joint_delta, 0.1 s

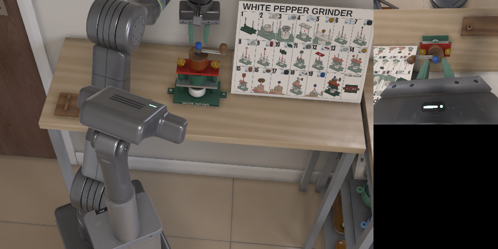R joints 44 31 68 0 80 -20, 391 -417 258, 0 0 -100, 42 91 0, 31. Torso joints 467. Base. Camera -630 86 1372, 54 -25 -80, -41 -91 1

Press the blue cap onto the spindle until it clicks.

R505471499500531495500
